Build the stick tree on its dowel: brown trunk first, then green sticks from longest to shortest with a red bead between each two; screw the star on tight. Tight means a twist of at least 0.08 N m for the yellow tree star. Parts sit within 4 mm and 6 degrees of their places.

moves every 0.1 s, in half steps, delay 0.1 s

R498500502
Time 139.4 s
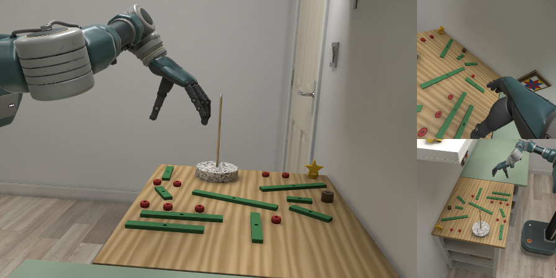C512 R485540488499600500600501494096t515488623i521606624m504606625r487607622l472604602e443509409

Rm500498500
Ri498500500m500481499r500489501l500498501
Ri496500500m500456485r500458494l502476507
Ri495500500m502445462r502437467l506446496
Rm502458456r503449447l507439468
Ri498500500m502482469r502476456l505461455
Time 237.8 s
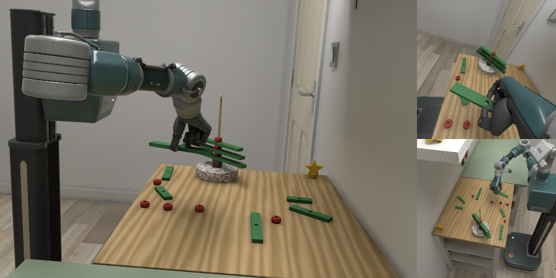C512 R486563514476596513548500587010t518528607i518564608m507544568r490541560l478540555e443510418

R528436597502526500500e588442551
R532440598502522500500
R538442598500520500500
R544446599500518500500
R548452598500516500500e573442583
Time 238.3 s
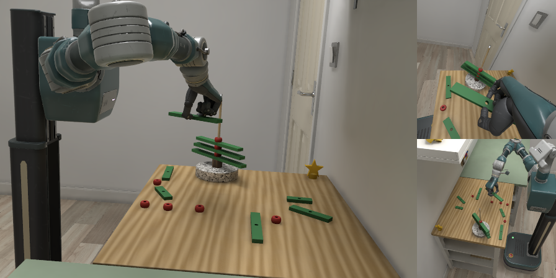C512 R494547538479596517565501576010t518528607i518564608m507544568r490541560l478540555e466495432

R552456599502514498500
R554460599500510498500t500502498i501496498m500500499l500500499
R559464597500508498500i501495498r500501499
R559466595500508500500t499503498i501494498m500501498r500501498l500501498e549476592
R558468591m500500497r500501498l501501498e540478589
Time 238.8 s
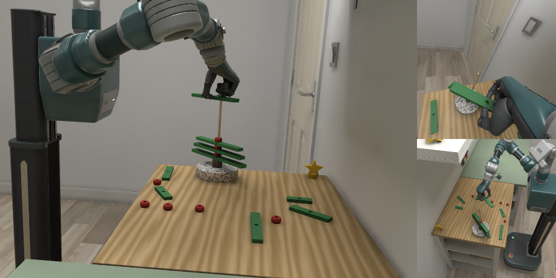C512 R508537563480596519572501569010t518529606i518564608m507544567r490541560l478540554e483484455

R545474577500506498500t499504498i501493497m500500497r500501498l501501498
R532482555m500501498r500501498l500501498
R518488531m500501498r500501498
R508494515t500502499i501495498m500501499
R501498506t500500499i501496498m500500501r500500501l501499501
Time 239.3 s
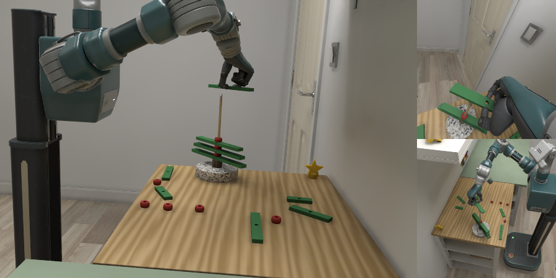C512 R518531580481596520575501566010t517529607i518564608m507545563r490543557l478542551e490480472

Rm500499503r500499502l501499502
Rm500499503r500499503
Rm500499503l500499502
hold
hold
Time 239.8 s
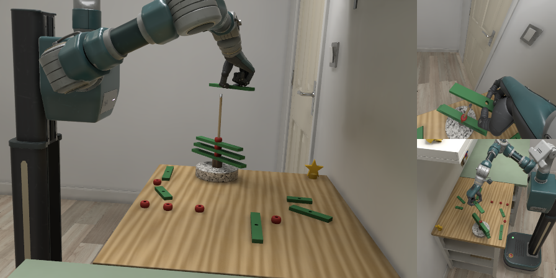C512 R519531581481596520575500566010t517528606i518563608m507544567r490542559l478541554e490480472

hold
R484506512500502500500
R469512520502502498500
R460516527500502498500
R464516523
R478516515
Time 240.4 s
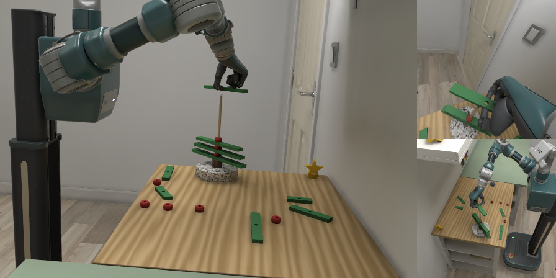C512 R513533584482596521576500565010t517528606i518563608m507544567r490542559l478540554e490479474

R491516507
R498514502
R498512502
R498508502
hold
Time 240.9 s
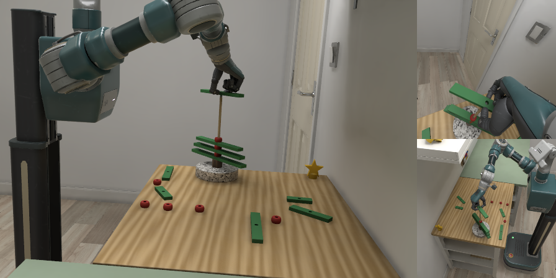C512 R512537585482596521576500565010t517528606i518563608m507544567r490542559l478540554e491479476

hold
hold
R498506502
R498512502e500500500
R498516502
R498512502
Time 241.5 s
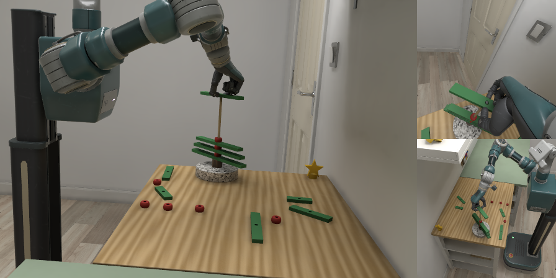C512 R512539585482596521576500565010t517528606i518563608m507544567r490542559l478540554e491480476

R498510502
hold
hold
hold
R498514502
R498534502
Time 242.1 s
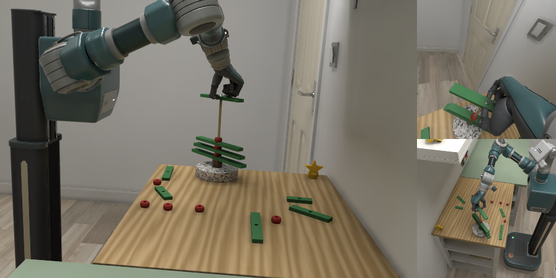C512 R512540585482596521576500565010t517528606i518563608m507544567r490542559l478540554e492480476

R498560502
R497574504e517532509
R497586504e519538511
R497588504e521548511
R498580502e519548509
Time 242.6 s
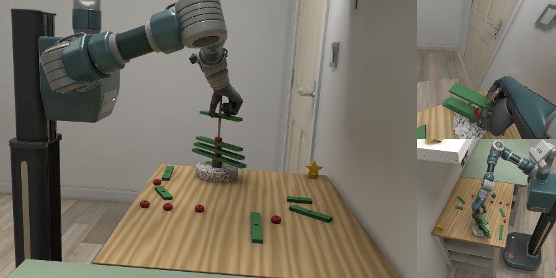C512 R511557585482596521576500565010t517528606i518563608m507544567r490542559l478540554e495486478

R498566502e515544506
R498548500e510532503
R498532502i500498499e506522501
R498516502i500499500
R498508502t500499500i500501500
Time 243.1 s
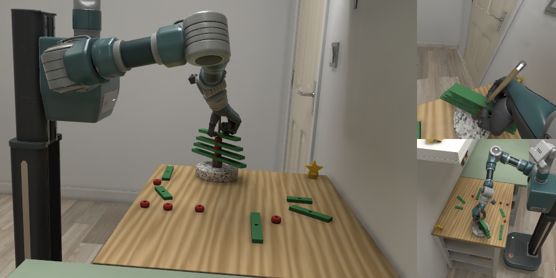C512 R511570585482596521576500565010t517528606i518563608m507544567r490542559l478540554e498496479

R498504502t500498500i500501500
Rt500497500i500502499
Rt500497501i500502500
Rt499495500i499507500m500500501r500500501l500500501
Ri499507500m500500504r500499503l500500502
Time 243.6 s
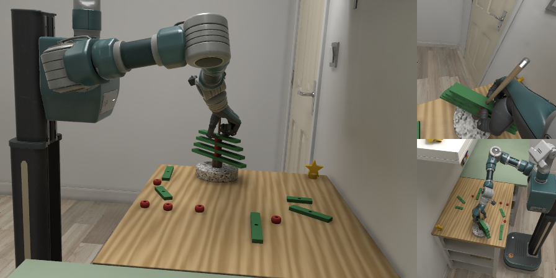C512 R511571585482596521576500565015t517525607i518566608m507544567r490542559l478540554e498497480

Rm500500505r500499505l500500503
Rm500500505
R505492493
R517482480r500500502l500500502
R531472456
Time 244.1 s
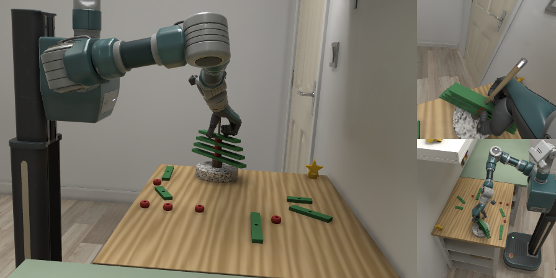C512 R512570584482596521576500565022t517521606i517573607m507544573r490541564l478540557e498496479

R542468431m500500501l501500501
R543474409l501499501e465478420
R541486395e462492416
R534498390e458506413
R532504389e454518411
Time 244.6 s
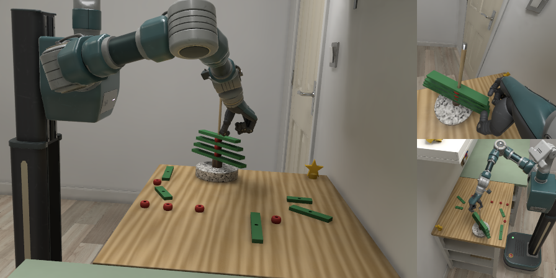C512 R523565563483596521576499565022t517521606i517573607m507544574r490540566l479539559e491492463

R520512390500498502500e451524416
R504524389
R483538394
R466548402
R452556410e433536430
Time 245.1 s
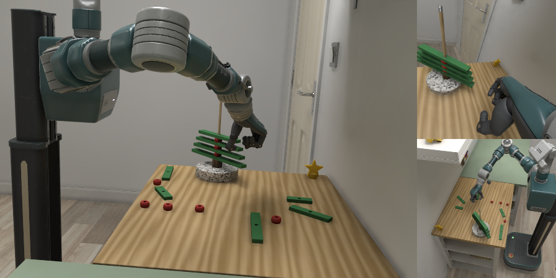C512 R525571535482596521576500565022t517521606i517573607m507544574r490540566l479539559e478498441

R441562419e432534438
R434564428e429534443
R429566433e423552444
R430566439e422556450
R431564444e425542459
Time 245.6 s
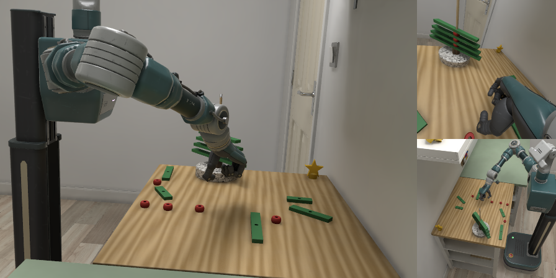C512 R512585517482596521576500565022t517521606i517573607m507544574r490540566l479539559e461508426

R442554455e438530471
R458536470500498500500e449528478
R476520482
R489510494
R496502499
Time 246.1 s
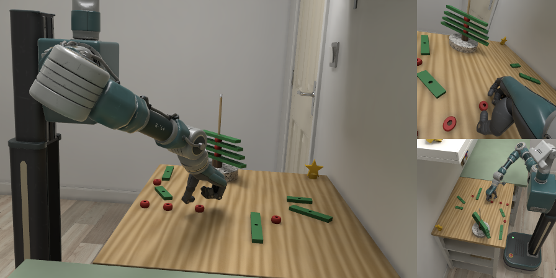C512 R499597506482596521575500566022t517521606i517573607m507544574r490540566l479539559e446517418

hold
hold
R497500504
R501510506
R505520511
R505528509
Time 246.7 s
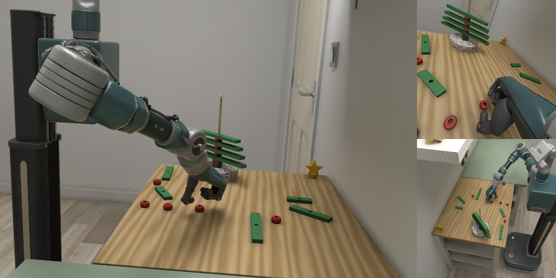C512 R499597506482596521575500566022t517521606i517573607m507544574r490540566l479539559e446517418

R501528506
R497522504
R497514504t500503500i500497500
R498508502t500505500i500495500
R498506502t501505500
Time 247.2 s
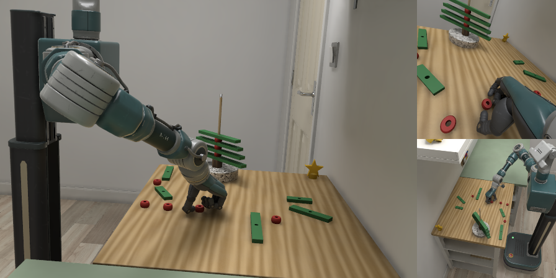C512 R500603507482596521575500566021t517522606i517572607m507544574r490540566l479539559e450519420

Ri501495500
Ri501495500
Rt500501500i500495500
Rt500502500i500495500
Rt500503500i500495500
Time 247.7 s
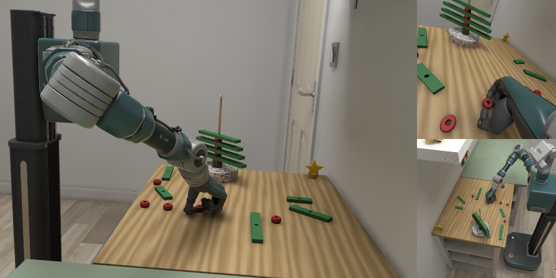C512 R500604507482596521575500566012t517527606i518564608m507544574r490540566l479539559e450519420

Rt500504500i500498500
Rt500501499i500499499m500500499
R499490504t500503499i501497498m500500497r500500497l500500498
R499472506l501500497
R497450520t501503499i501495498m500500497r500500497
